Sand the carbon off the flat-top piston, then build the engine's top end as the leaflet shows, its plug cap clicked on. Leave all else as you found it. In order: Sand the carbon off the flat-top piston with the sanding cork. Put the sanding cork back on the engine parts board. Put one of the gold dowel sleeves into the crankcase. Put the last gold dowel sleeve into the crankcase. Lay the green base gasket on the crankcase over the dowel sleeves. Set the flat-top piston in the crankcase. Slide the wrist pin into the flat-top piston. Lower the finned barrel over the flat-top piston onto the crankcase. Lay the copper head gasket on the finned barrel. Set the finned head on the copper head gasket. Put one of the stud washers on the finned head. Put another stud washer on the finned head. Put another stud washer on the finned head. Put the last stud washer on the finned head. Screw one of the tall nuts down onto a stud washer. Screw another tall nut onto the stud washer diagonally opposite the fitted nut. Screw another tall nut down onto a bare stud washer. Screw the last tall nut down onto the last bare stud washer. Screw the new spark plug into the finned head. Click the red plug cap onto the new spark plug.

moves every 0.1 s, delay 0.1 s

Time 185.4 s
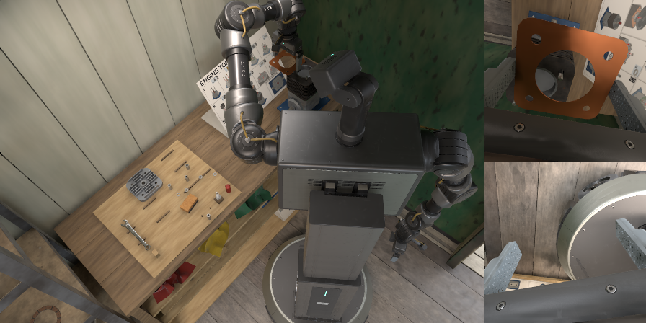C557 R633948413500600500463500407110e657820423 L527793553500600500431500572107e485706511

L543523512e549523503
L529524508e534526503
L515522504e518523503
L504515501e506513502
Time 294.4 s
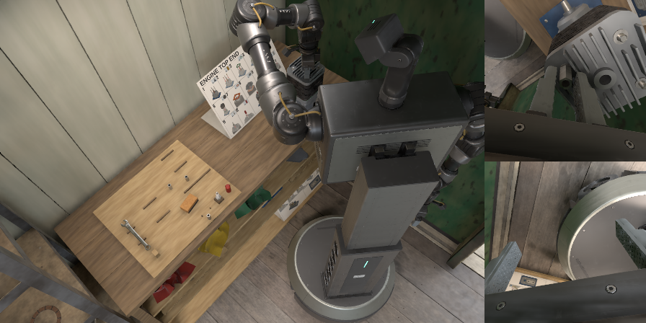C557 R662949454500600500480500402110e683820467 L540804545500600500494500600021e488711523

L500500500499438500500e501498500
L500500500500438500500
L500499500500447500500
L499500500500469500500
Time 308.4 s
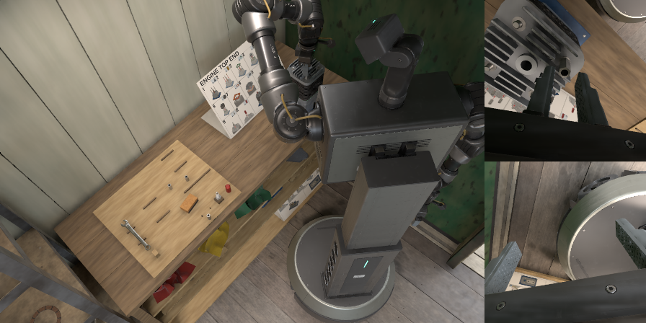C557 R662949454500600500480500402110e683820467 L539798545500600500472500404025e493697519

L459501483500475500500
L451519480500471500500
L449527480500468500500e449526489
L451528480499466500500e450530487
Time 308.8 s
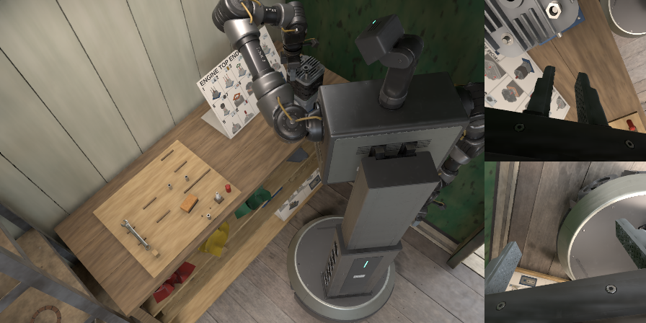C557 R662949454500600500480500402110e683820467 L520801536500600501515501401025e473700512

L452528480499466500500e452529483
L453526480500466500500e453532479
L451526479500466500500e453533474
L451524480500467500500e456529470
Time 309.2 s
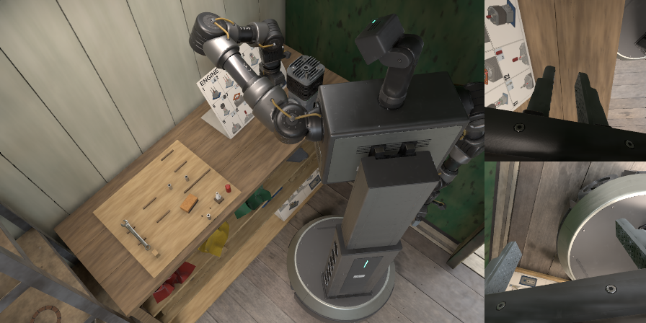C557 R662949454500600500480500402110e683820467 L501812527500600500560500420025e453713502

L451523480500469500500e456530464
L454522481500472501500e461528464
L460519483500478501500e472521469
L470516488500483501500
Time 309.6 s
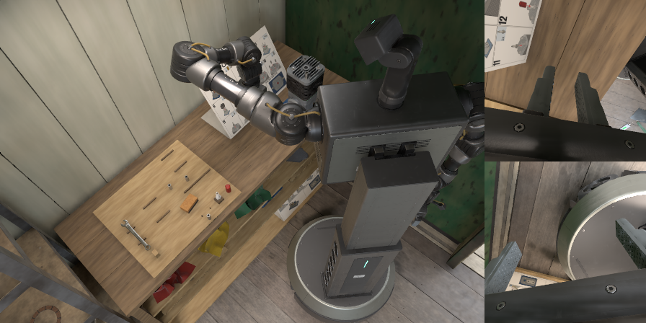C557 R661949454500600500480500402110e683820467 L482821518500600500586500450025e438724488

L482514492500489500500
L491510497500494500500
L497505499
hold
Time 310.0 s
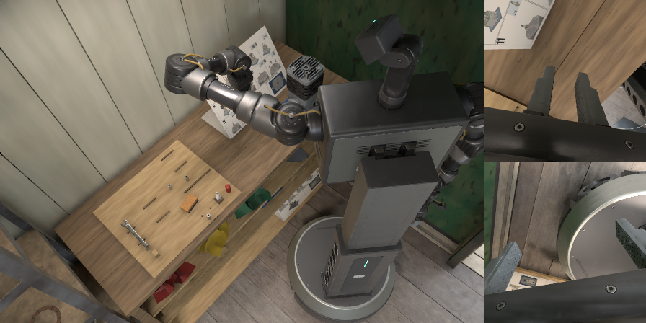C557 R662949454500600500480500402110e683820467 L477826516500600500591500460025e435727483

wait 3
L500499500
hold
L501499500
hold
hold
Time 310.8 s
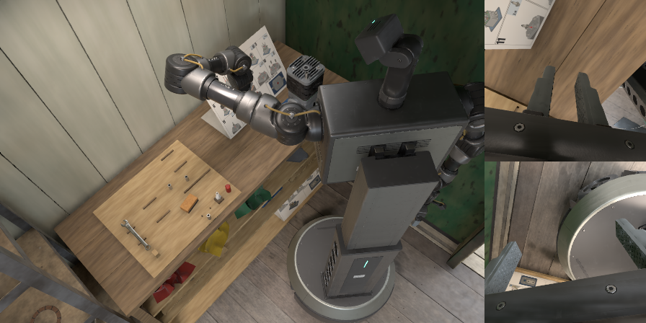C557 R662949454500600500480500402110e683820467 L477825516500600500591500459025e435727484

hold
B500500504
B500500515
B500500532
L498500498 B500500548
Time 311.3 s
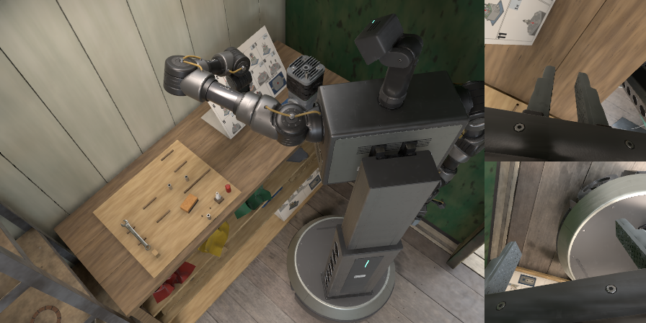C557 R660949457500600500484500401110e681820471 L474825512500600500593500463025e433727477

B500500561
R499499501 B500500568
L499500499 B500500571
B500500570
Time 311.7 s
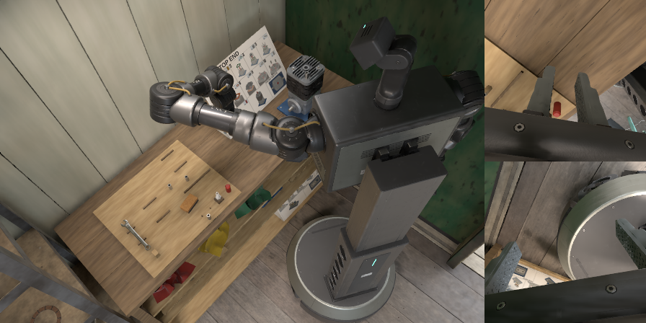C557 R652948471500600500503500400110e670820489 L458825489500600500598500482025e425727447

B500500565
B500500556
L501500500 B500500541
L501500501 B500500525
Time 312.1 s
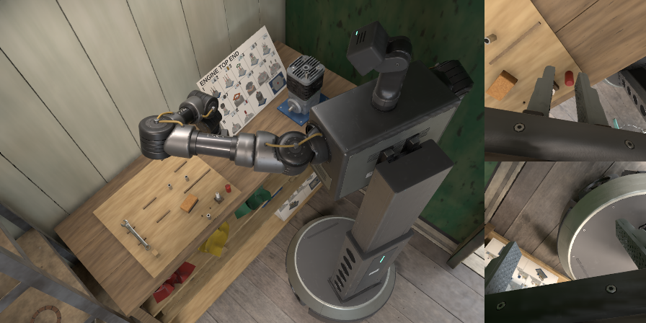C557 R643948481500600500519500402110e660820501 L449825469500600500600500497025e423727425

R501501499 B498500509
L502499503 B489500500
B478500499
B473500500
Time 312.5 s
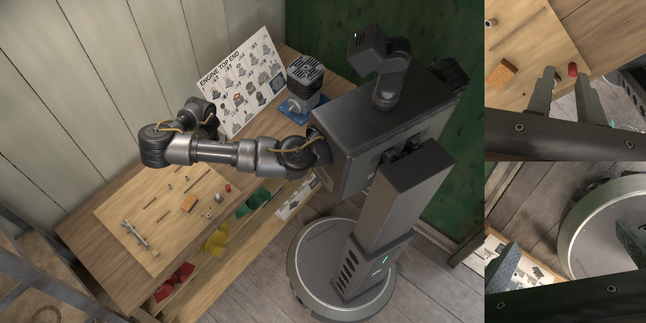C557 R643949481500600499522499402110e657820503 L449826464500600499600500500025e424727417

L501498494 B481500500
B492500496
B500500483
B502500466
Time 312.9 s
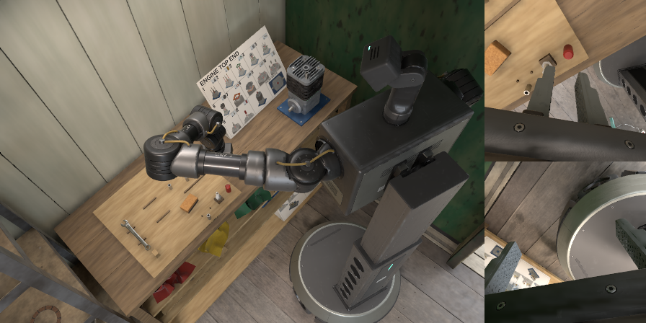C557 R647948473500600501520501402110e662820494 L453825458500600500600500498025e427727412

L500501505 B501500449
R502500498 L504498500 B500500439
B499500433
B499500433
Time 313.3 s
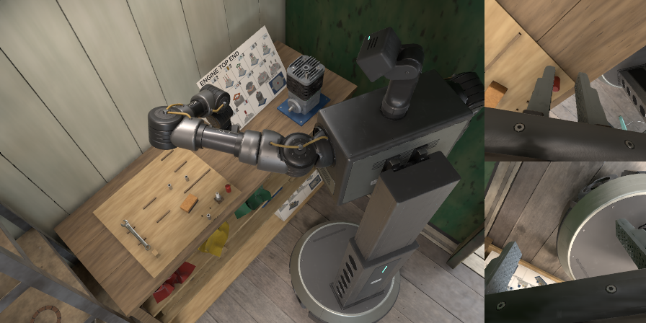C557 R657949462500600500503500400110e674820481 L463825481500600500598500481025e429727440

B500500437
B501500448
B501500462
L500499498 B500500480
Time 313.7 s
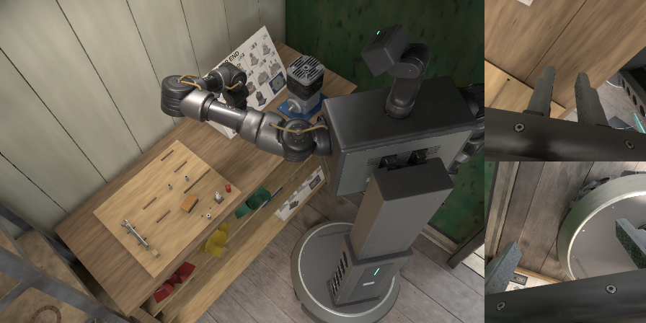C557 R663949451500600500488500401110e683820466 L475825501500600499594500466025e435727465

L499499497
hold
R499499501
hold
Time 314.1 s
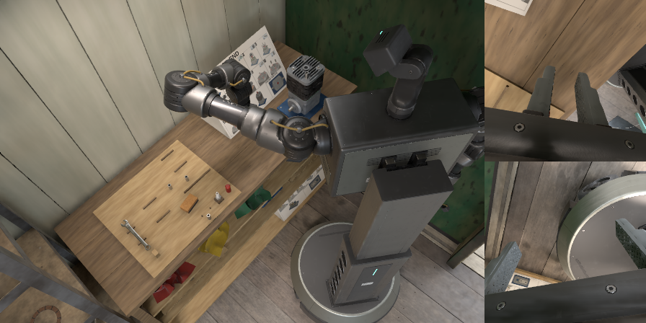C557 R663948450500600500487500401110e684820465 L476825501500600500594500465025e436727466

hold
L501499499
hold
hold
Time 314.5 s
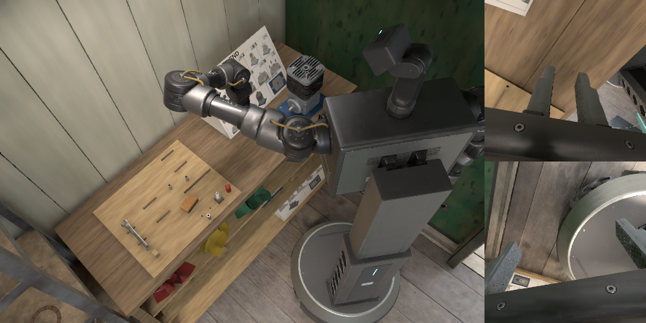C557 R664949451500600500487500401110e684820465 L476825501500600500594500465025e436727466

R500500500
hold
R500500500 L499498500500499500500
L495490499500495500500
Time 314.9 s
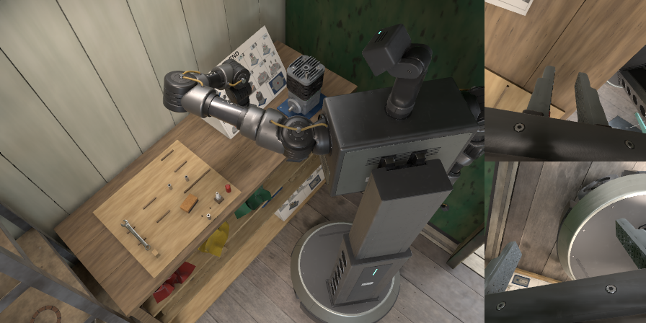C557 R664949451500600500487500401110e684820465 L475825501500600500594500466025e436727465

L487486497500490500500
L470497493500483500500
L454513489500476500500
L445526485500470500500
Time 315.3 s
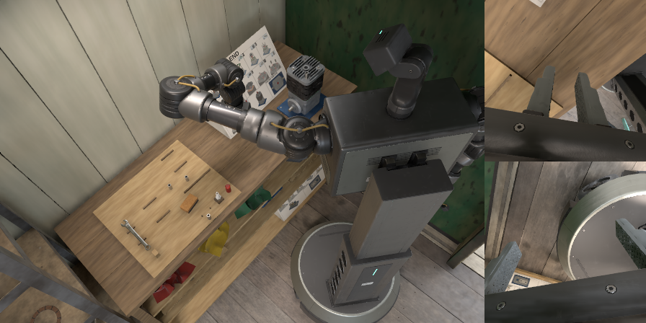C557 R664949451500600500487500401110e684820465 L465824498500600500599500488025e431728455

L445530483500467500500
L445530479500465500500
Re500500500 L446526477500464501500e490520461
L446522473500463501500
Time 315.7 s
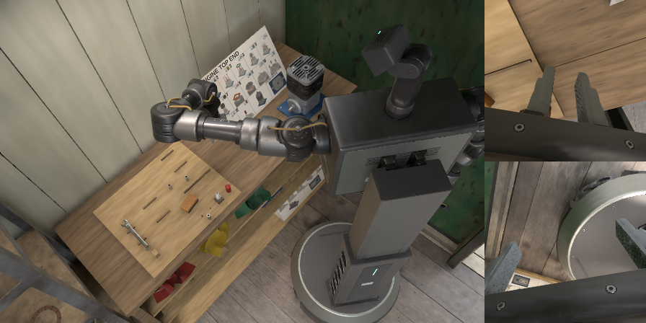C557 R663948451500600500487500401110e684820465 L445835491501600500595499530025e427734443

L446519469500464501500
L447515466501466500500
L450513464500468500500
L459515465500472500500
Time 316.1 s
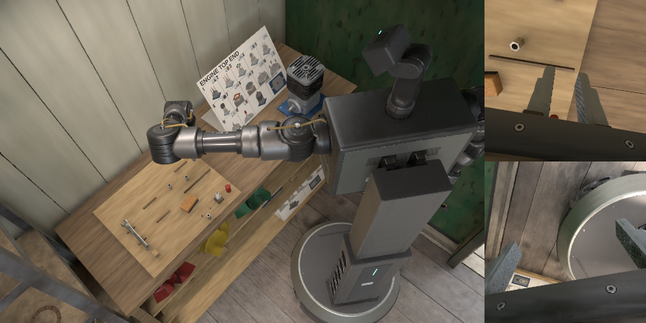C557 R663948451500600500487500401110e684820465 L421843475501600500565499576025e425739424

L470518471500477501500
L483520482500484501500
L493518492500491501500
L499511499500496500500
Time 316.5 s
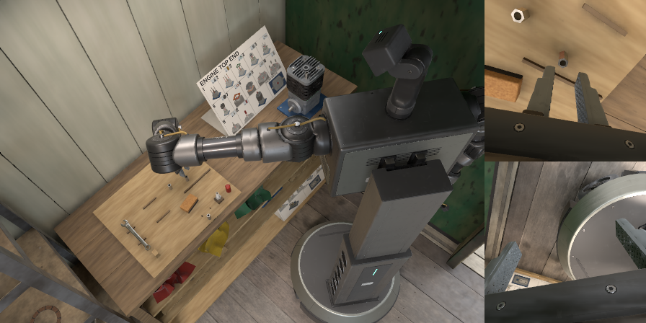C557 R663948451500600500487500401110e684820465 L413851466500600500544500590025e425741421

L500504500
hold
hold
L500506499
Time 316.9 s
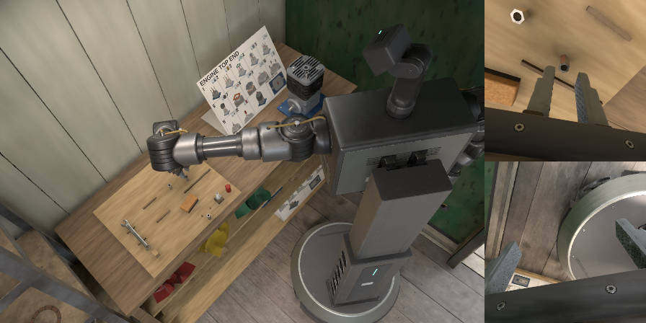C557 R664949451500600500487500401110e684820465 L413852466501600500543500590025e425741422

L500513499
L500518499500500501500
L500518500
L500515499
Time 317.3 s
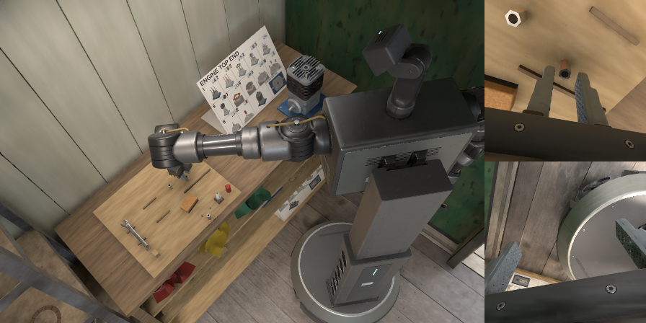C557 R663949451500600500487500401110e684820465 L413858466500600500543500590025e426743425

L500510500
L500505500
hold
hold
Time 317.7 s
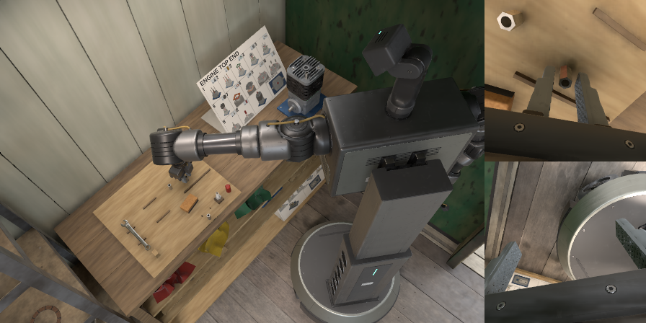C557 R664949451500600500487500401110e684820465 L413861466500600500543500590025e426744427

hold
L500500500500500500484
hold
hold
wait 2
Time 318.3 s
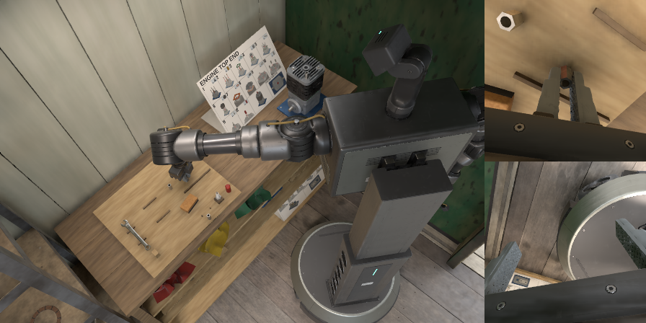C557 R664949451500600500487500401110e684820465 L413861466500600500543500590012e426744427

hold
L501494500
L502484501500498500500
L509473507500494500500
L521465515500489500500
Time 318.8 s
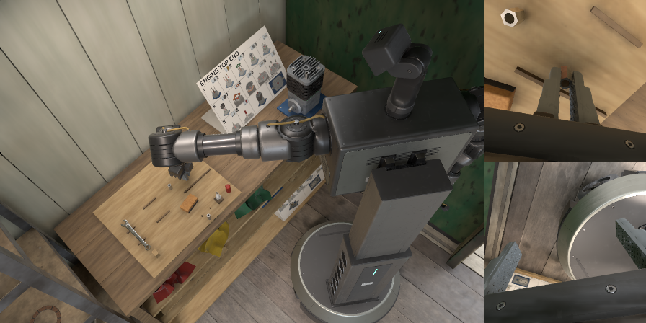C557 R663948451500600500487500401110e684820465 L414855467500600500539500592012e425742424

L532463524500485500500
L540465530500482499500
L545470535499480499500
L546473536499479500500
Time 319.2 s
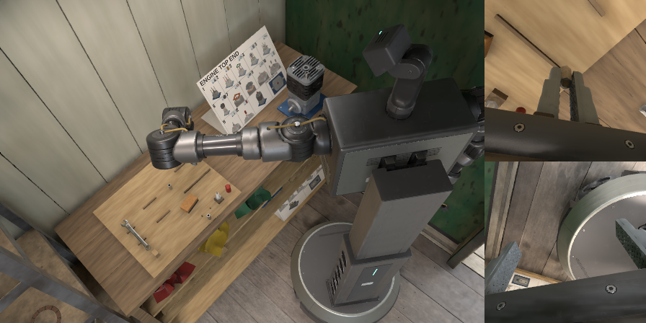C557 R664949451500600500487500401110e684820465 L429841479500600500516500599012e425740427

L547475536499478500500
L547476535500478499500
L548476535500477499500
L547477535500476500500
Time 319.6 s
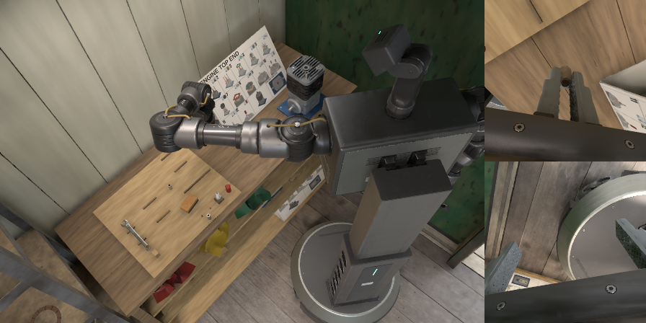C557 R663948451500600500487500401110e684820465 L445832492500600500489500599012e426739438

L548477536500476500500e515489548
Re500499499 L549478537500475499500e520480552
L548478536500475499500e526473553
L547477536500474500500e530473552
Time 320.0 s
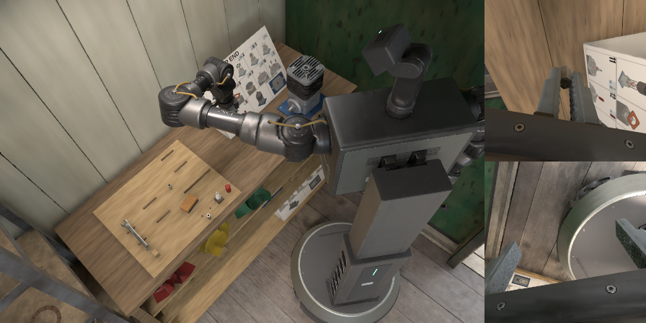C557 R663948451500600500487500401110e684820465 L464823508500600500456500590012e432734458

L548476536500474500500e533473549
L548476536500474500500e537475547
L547478536500475499500e538478542
L548478536500475499500e541476539
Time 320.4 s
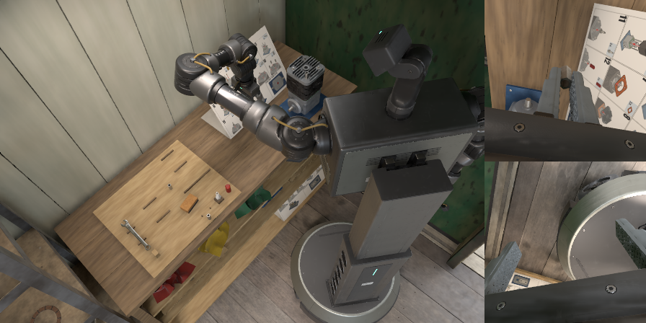C557 R664949451500600500487500401110e684820465 L485812525500600500424500565012e448721483

L548478535500475500500e542481536
L548477535500475500500e544483533
L548478535500476500500e548481530
L548477537501477500500e551480527
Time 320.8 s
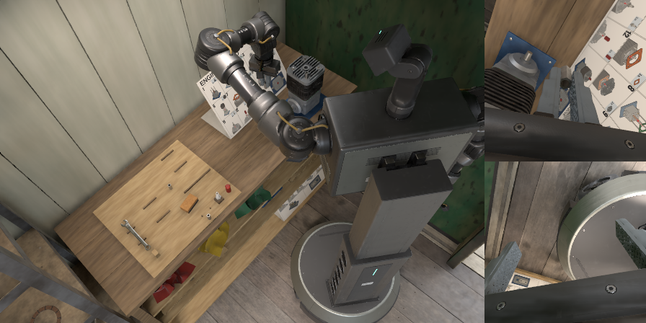C557 R664949451500600500487500401110e684820465 L504803540500600500406500535012e466713498

L547478536501478500500e552487525
L548479536500478500500e554492523
L548481536500479499500e559490520
L549483537501480500500e564492517
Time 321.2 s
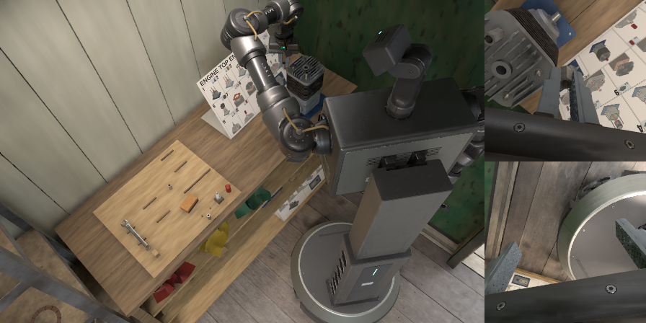C557 R664948451500600500487500401110e684820465 L523795556500600499400500505012e489708508

L546488535501482500500e564501515
L541497531500485500500e560511512
L530506523500489500500
L517513514501492500500
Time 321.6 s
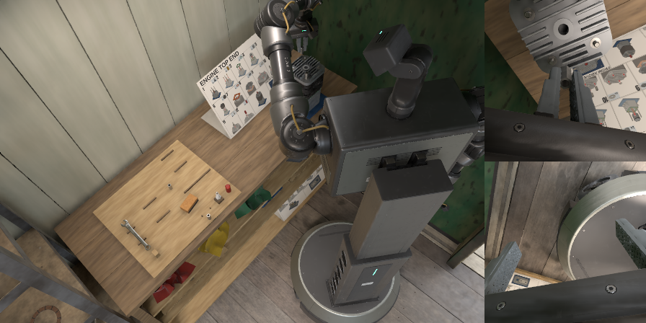C557 R664949451500600500487500401110e684820465 L539792568500600499401500484012e508709513

L506513506501495500500
L500507502
hold
hold
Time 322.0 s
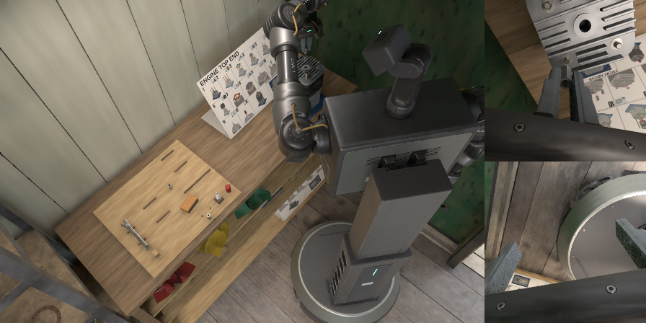C557 R663948451500600500487500401110e684820465 L541796571500600500402500478012e516714515

hold
L500507499
L499515499
L499517499
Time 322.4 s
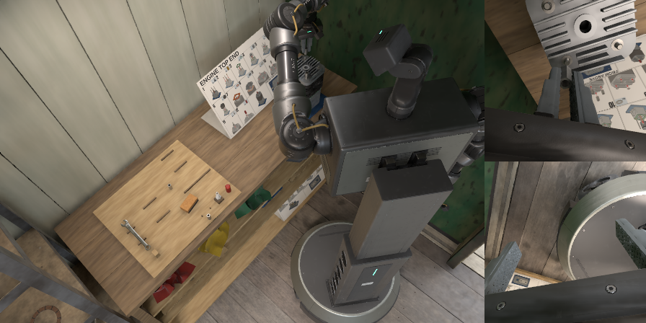C557 R664949451500600500487500401110e684820465 L541799571500600500402500478012e515715516

L499513500
L500509500
L501507499500504500500
L500504499500524500500
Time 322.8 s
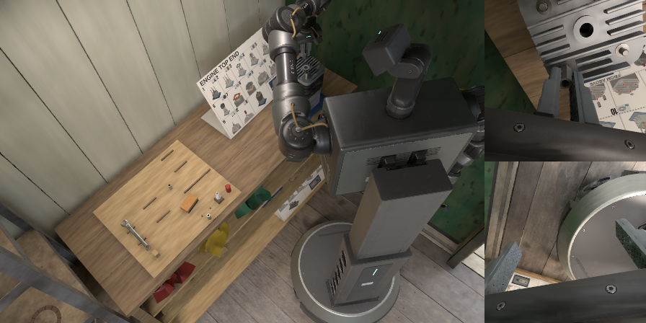C557 R664949451500600500487500401110e684820465 L541803571500600500402500479012e515718516

L500502500500547500500
L501501500500559500500
L500501500500562500500
L500501500500561500500e500496499
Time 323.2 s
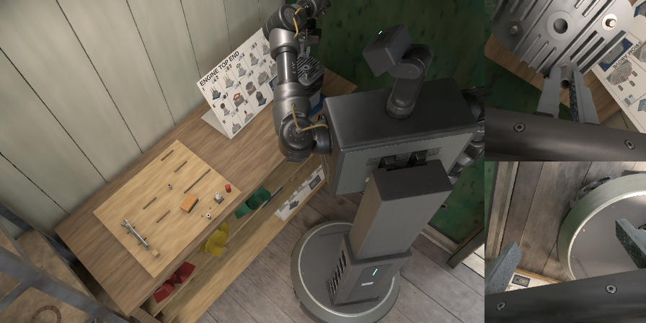C557 R664949451500600500487500401110e684820465 L541804571500600500409500542012e516716516

L500501500500561500500
L500501500500562500500e499500500
L501501500500562500500e499502500
L501501500500561500500e499502500
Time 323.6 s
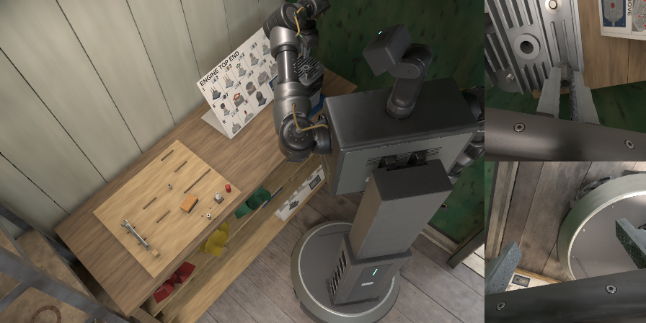C557 R664949451500600500487500401110e684820465 L541804571500600500485500599012e516714516

L501501500500561500500e499502500
L501501500500562500500e499502500
L501501500500561500500e499501500
L501501500500561500500e499501500
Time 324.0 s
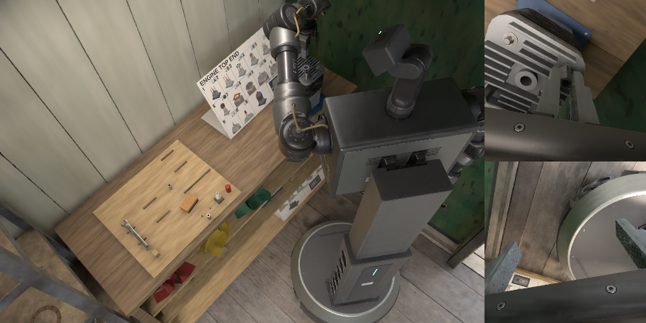C557 R663949451500600500487500401110e684820465 L541804571500600500565500576012e516715516

L501501500500562500500e499500500
L501501500500562500500e499501500
L501501500500561500500
L501501500500561500500e498499499
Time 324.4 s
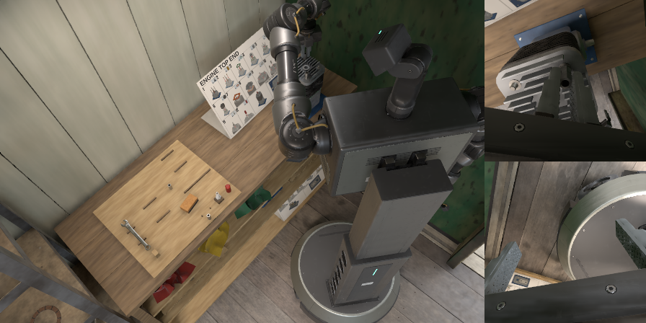C557 R663949451500600500487500401110e684820465 L541804571500600500600500499012e516714516

L501501500500562500500e499501500
L501501500500562500500e499501500
L501501500500561500500e499501500
L501501500500562500500e499501500
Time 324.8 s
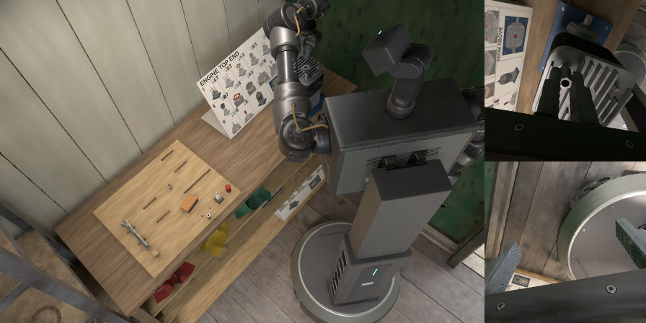C557 R663949451500600500487500401110e684820465 L541804571500600500563500422012e516714516

L501501500500561500500e498502500
L501501500500562500500e499501500
L501501500500558500500e500500500
L501501500500537500500
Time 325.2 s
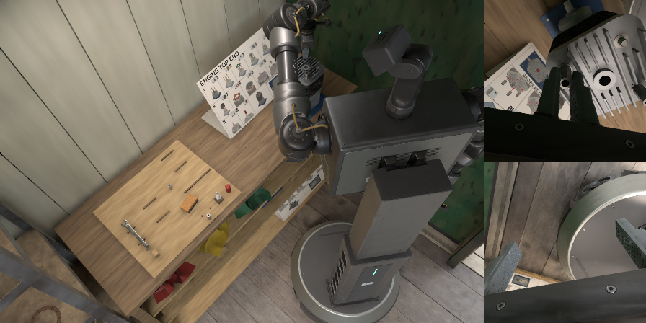C557 R664948451500600500487500401110e684820465 L541804571500600500492500400012e516714516

L501501500500516500500
hold
hold
L500500500500500500500
